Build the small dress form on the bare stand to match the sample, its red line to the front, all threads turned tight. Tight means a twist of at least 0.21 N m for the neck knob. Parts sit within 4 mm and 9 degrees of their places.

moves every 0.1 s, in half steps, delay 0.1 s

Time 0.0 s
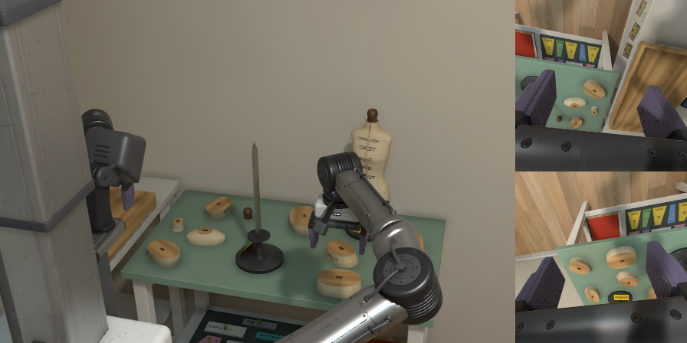C528 R536716560500600500404500528094e558684483 L408701588501600500404501528094e333669559

hold
R500496500 L500496500
R500488500e500488500 L500488500e500488500
R500478500e500476500 L500478500e500476500
R500468500e500466500 L500468500e500466500
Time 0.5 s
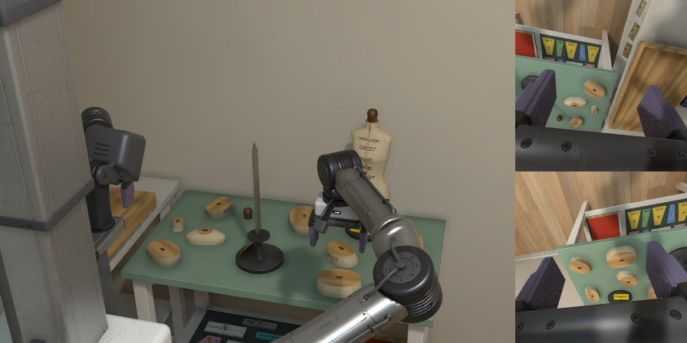C528 R536714560500600500404500528094e558684483 L408699588501600500404501528094e333668559

R500458500e500462500 L500460500e500462500
R500450500e499456502 L500450500e503456499
R500448500e499454502 L500448500e503454499
R500454500e500456500 L500454500e500456500
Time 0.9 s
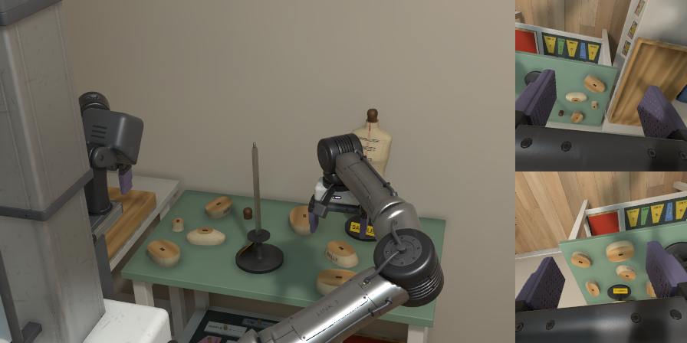C528 R536705560500600500404500528094e557675483 L408689588501600500404501528094e333660558

R500460500e500458500 L500460500e500458500
R500460500e500458500 L500460500e500458500
R500458500e500458500 L500456500e500458500
R500458500e500458500 L500456500e500458500
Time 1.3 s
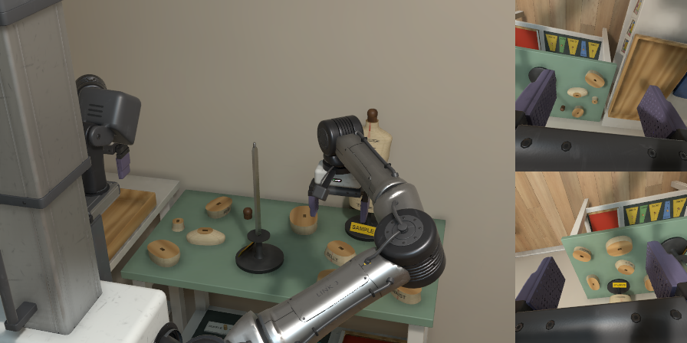C528 R536695560500600500404500528094e557666483 L408680588501600500404501528094e333650558

R500458500e500458500 L500458500e500458500
R500456500e500458500 L500458500e500458500
R500458500e500458500 L500458500e500458500
R500460500e500458500 L500458500e500458500
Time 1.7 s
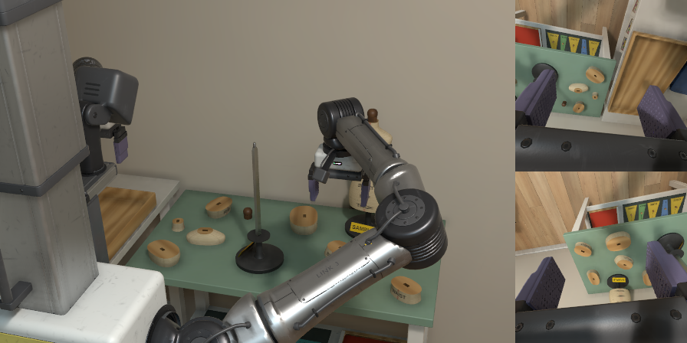C528 R536686560500600500404500528094e557656483 L408670588501600500404501528094e333641558

R500460500e500458500 L500460500e500458500
R500458500e500458500 L500460500e500458500
R500458500e500460500 L500460500e500458500
R500460500e500460500 L500458500e500460500
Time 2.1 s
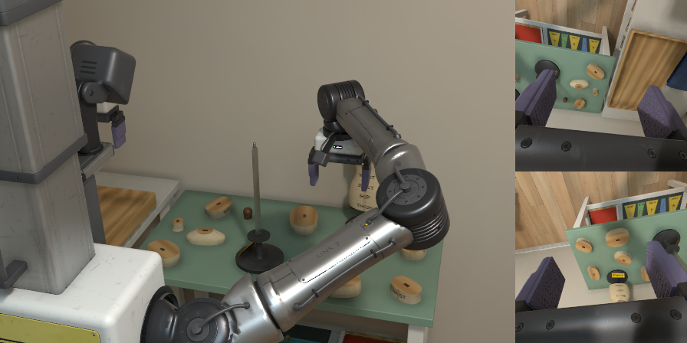C528 R536677560500600500404500528094e557647483 L408661588501600500404501528094e333632558

R500462500e500460500 L500460500e500460500
R500462500e500460500 L500464500e500460500
R500468500e503462499 L500470500e499462502
R500480500e503472499 L500480500e498472503
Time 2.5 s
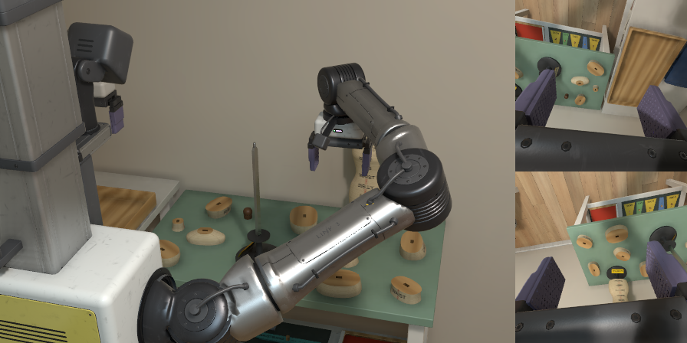C528 R536668560500600500404500528094e557638483 L408653588501600500404501528094e333623558

L500492500
L500498500
hold
hold
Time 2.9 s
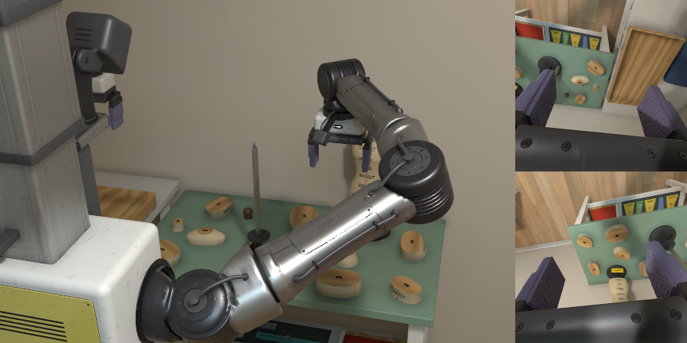C528 R536667560500600500404500528094e558635483 L408651588501600500404501528094e333619559

hold
hold
B504500499
B512500497
B522500495
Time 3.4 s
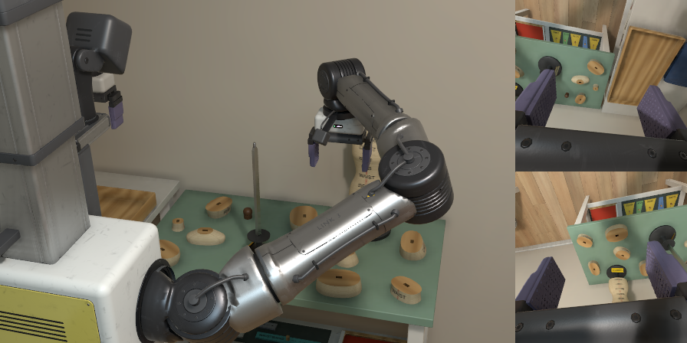C528 R536667560500600500404500528094e558635483 L408651588501600500404501528094e333619559

B532500492
B540500490
B548501488
B554501487
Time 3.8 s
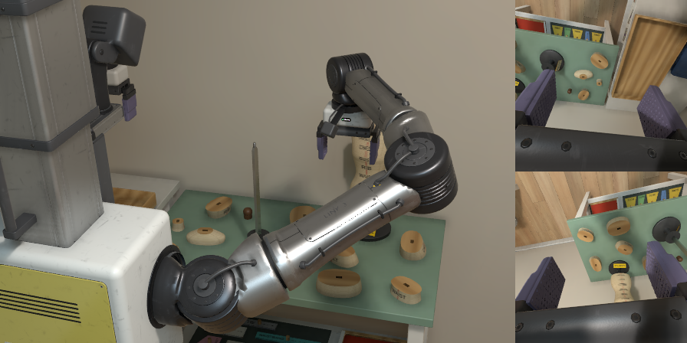C528 R542667570500600500405500530094e562635492 L415651600501600500405501530094e339619573

B559501485
B563503484
B567504483
B569504483
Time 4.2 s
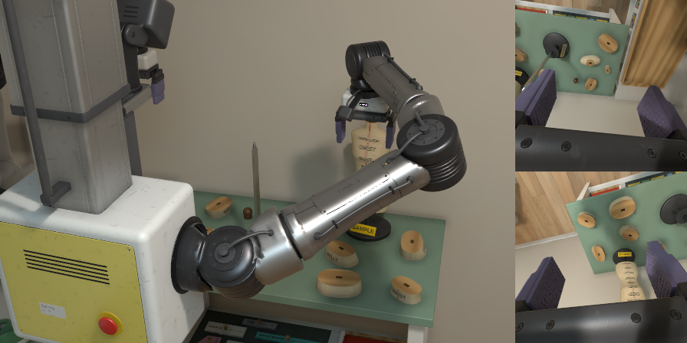C528 R554667589500600500406500534094e570635510 L428651625501600500406501534094e351619601

B569505483
B567506484
B564507484
B561508485
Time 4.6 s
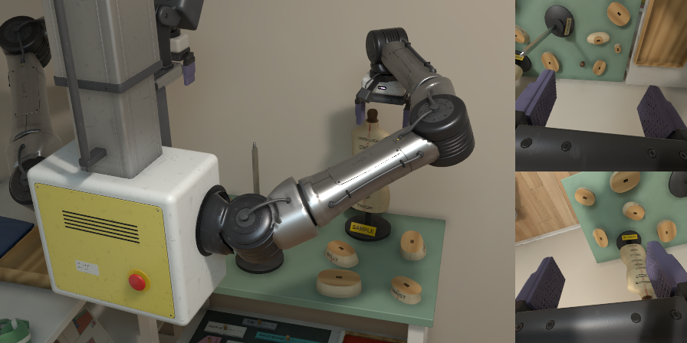C528 R567667611500600500408500539094e579635532 L443651654501600500408501539094e365619634

B556507486
B550506487
B543507489
B535506491
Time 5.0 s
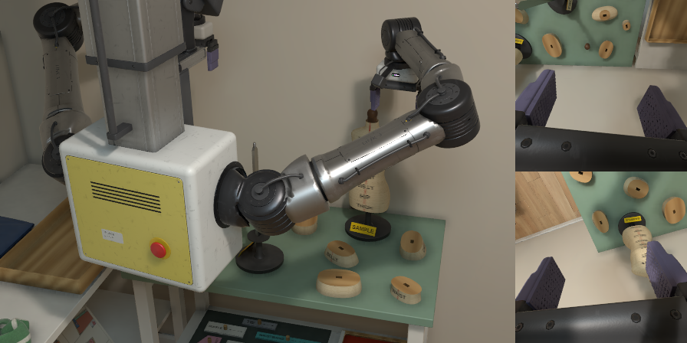C528 R578667630500600500410500543094e586635549 L456651678501600500410501543094e376619661

B526504494
B517503496
hold
hold
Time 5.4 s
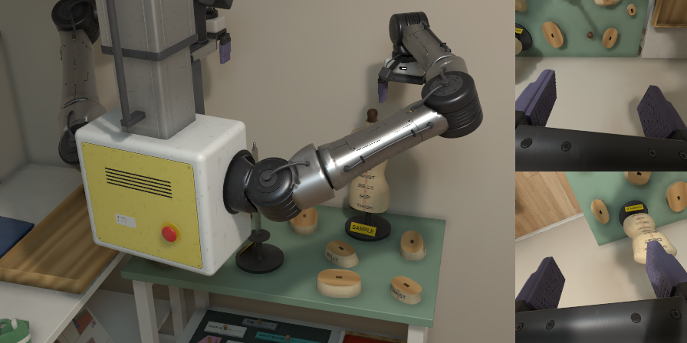C528 R583667639500600500411500545094e589635558 L462651689501600500411501545094e382619674

hold
hold
hold
hold
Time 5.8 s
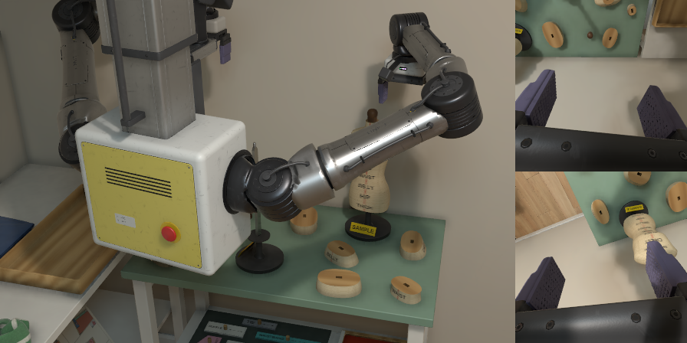C528 R582667638500600500411500545094e589635558 L461651689501600500411501545094e382619674

hold
R481526507497496501500 L503510521503514499500
R462556517496492502500 L504522544507530497500
R444580525495488504500 L506530559508540496500
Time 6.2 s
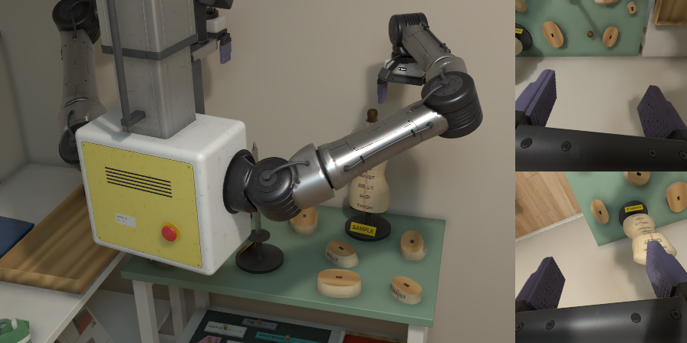C528 R581669639500600499410500544094e589635559 L462652691501600501413500548094e382620675

R437590529493488503500e497518544 L506530562509542494500
R434596533494488501500e493518553 L506528555507536493500
R433596534496486502500e492522558 L505520539506528494500
R435596536498486503500e489526563 L503510521
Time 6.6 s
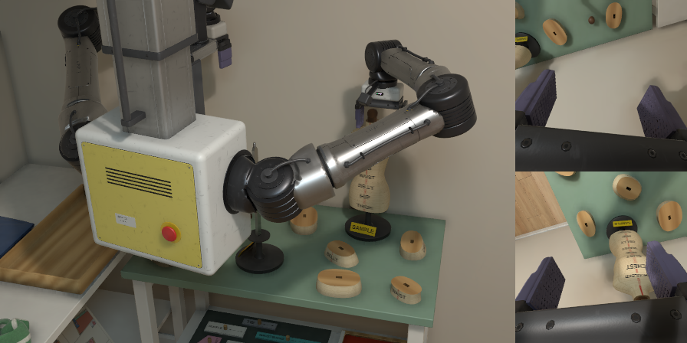C528 R568688645499600495407501536094e589640569 L463658703506600505430500572094e383627679

R437596539499488502500 L500504507501504498500
R439598543500488500500 L500502500
R441598544503488499500
R441596547504488501500e472542573
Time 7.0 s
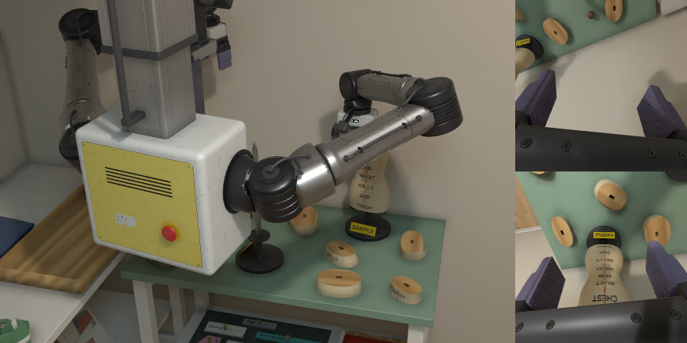C528 R554709654498600493404500526094e586647583 L463660706508599506435500576094e383629680

R445596550506488499500e466538571
R446596555508490498500
R447594556508490498500
R448594559510490500500
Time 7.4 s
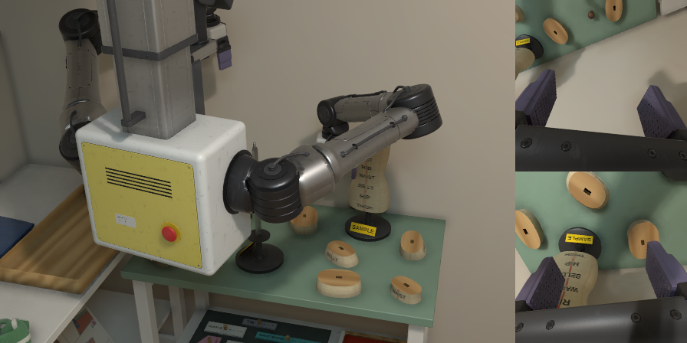C528 R542730665499600496402500518094e579656599 L464660706508599506435500576094e383629680

R450594563513490499500e451556561
R453594565516492498500 Le501494498
R458592566516492498500
R462594564516492498500
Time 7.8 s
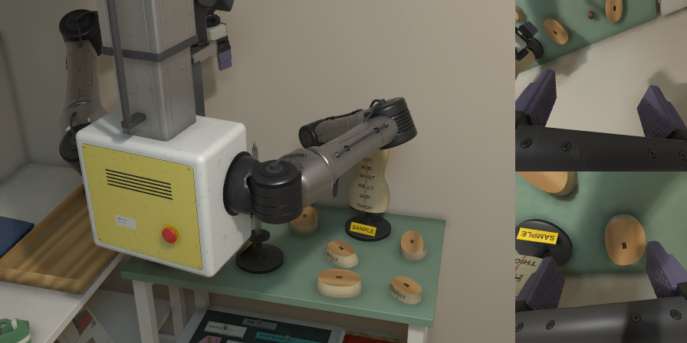C528 R531751678500600504401500511094e568669613 L463660706508600506435500576094e383629680

R469596554514494497500
R481578538
R494558523506498499500
R502532511
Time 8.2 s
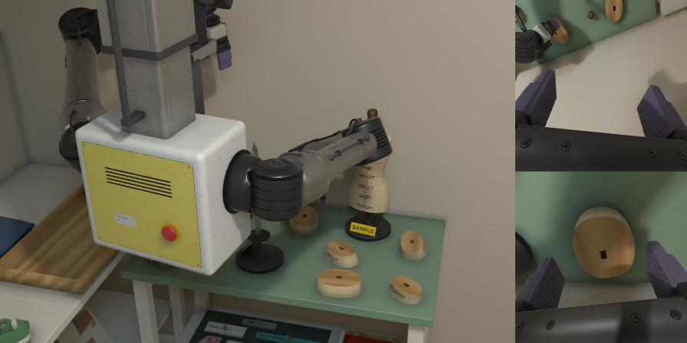C528 R523771689501599512400500506094e557684621 L463660706508599506435500576094e383628680

hold
hold
hold
hold
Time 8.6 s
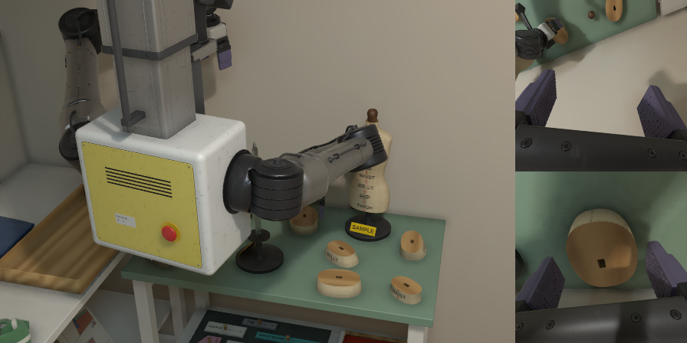C528 R524775691501599514400500506094e556688622 L464660706508599506435500576094e383628680

R499524504
R498546506500502500494
R495536504
hold
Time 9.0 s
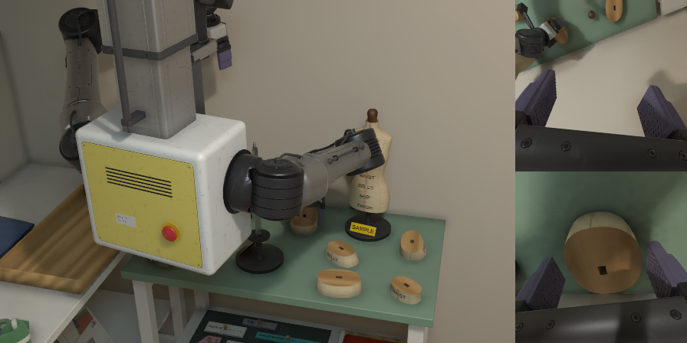C528 R524780691501599514400500506094e554692622 L464660706508599507435500576094e383628680

R503500502
R503500499500500500494
hold
R500500500500500500494
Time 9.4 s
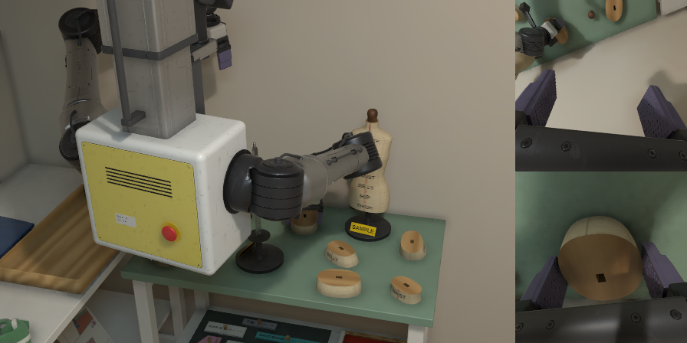C528 R523781692501599514400500507084e553693622 L464660706508599507435500576094e383628680

hold
R500494500e501490503
R498464499500496500500e511470502
R497430498500490500500e521448497
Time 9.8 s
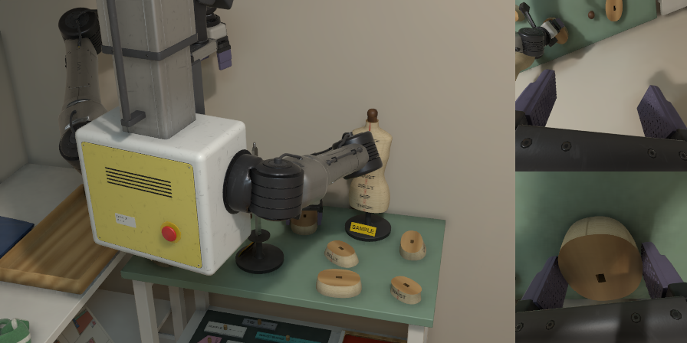C528 R523781692501599514400500507083e553692623 L463660706508599506435500576094e383628680

R495402497500476500500e529434493
R486390493500462500500e529426489
R478384485500446500500e528426487
R475380483500436500500
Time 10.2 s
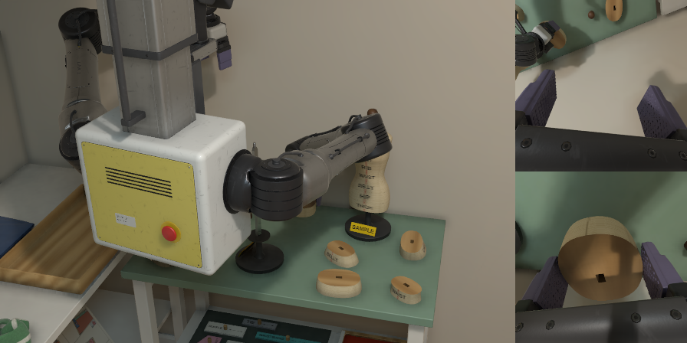C528 R522762690499599514401500489083e559679621 L464660706508599506435500576094e383628680

R475378483499430502500
R475376483497430501500
R474378482500432500500e510438485
R474378482500432500500e505438486
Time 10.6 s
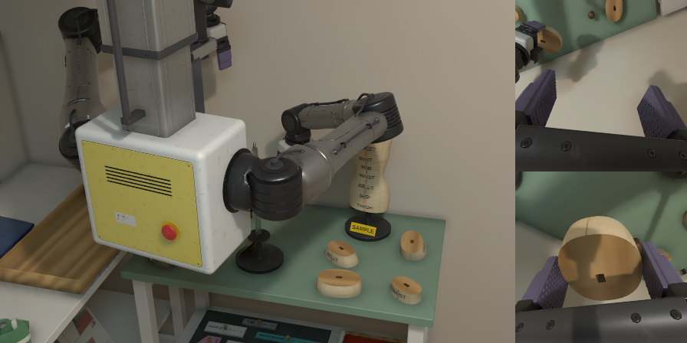C528 R516736687492599511418500443083e564665617 L464660706508599506435500576094e383628680

R475378480500430500500e501444488
R476378482500430500500e496448492
R476378482500430500500e493450493
R475380480500430500500e488454497
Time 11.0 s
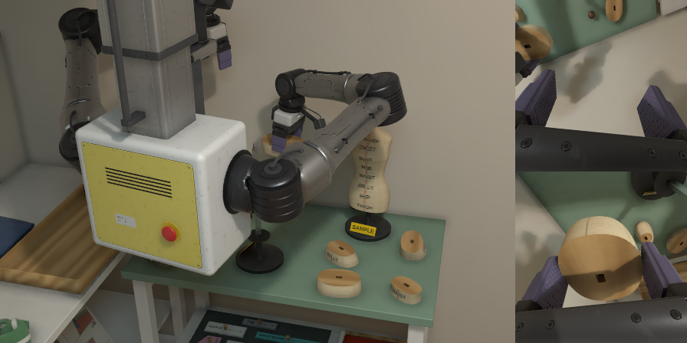C528 R511710683488599506457501410083e564652614 L464660706508599506435500576094e383628680

R463388473499428502500e483458500
R450404464499428502500e478462504
R430440450500432500500
R418478439500442500500
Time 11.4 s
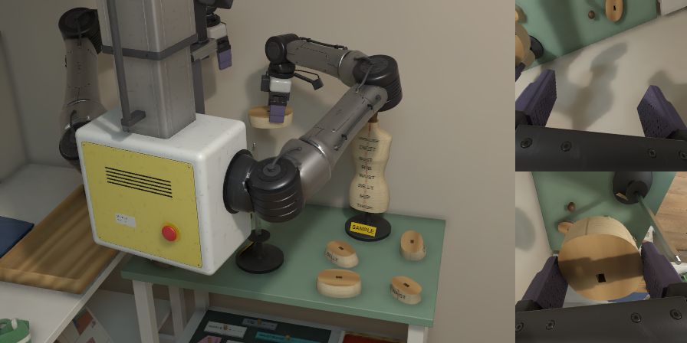C528 R503686676486599499509500400083e561643614 L464660706508599507435500576094e383628680

R426500445500458500500
R448506460500472500500e482496512
R473506479499486502500
hold
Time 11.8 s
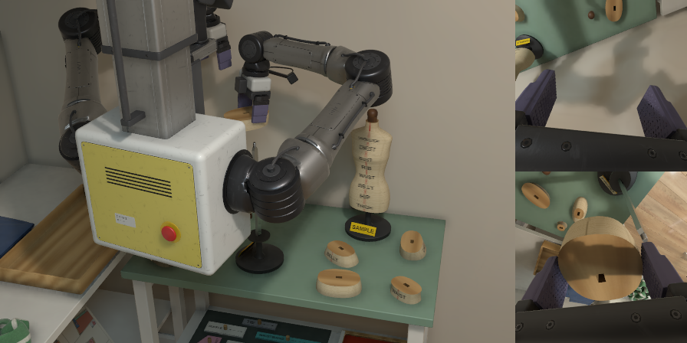C528 R488684665488599495542500409083e557641616 L463660706508599506435500576094e383628680

hold
hold
R509502487500480500500
R517504471500460500500
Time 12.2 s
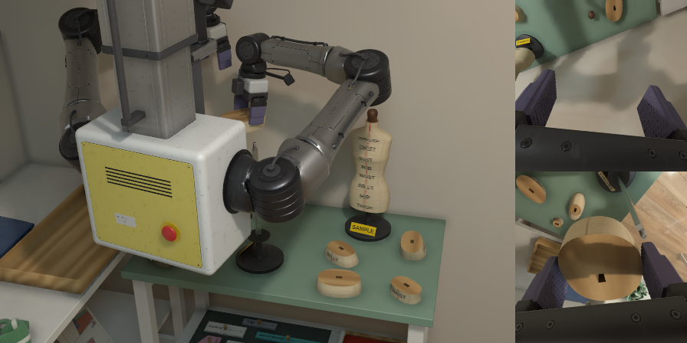C528 R487684665487599494544500410083e557641617 L464660706508599506435500576094e383628680

R522504460500446500500
R525504456498442499500e526510484
R520504463498450499500e519506486
R515504474500464500500e514506490
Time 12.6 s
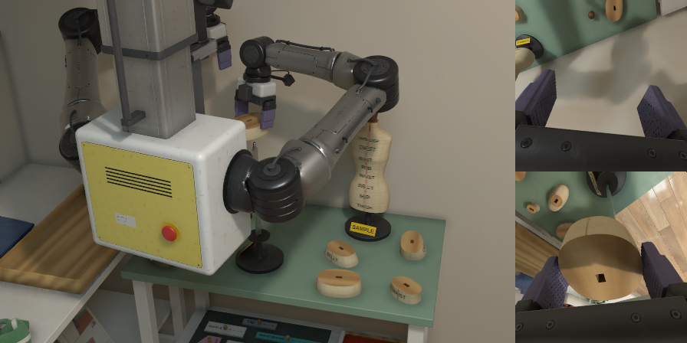C528 R491685657490599490574500432083e562644614 L464660706508599506435500576094e383628680

R509508487499482502500
R505510496
R500516500
R497518501
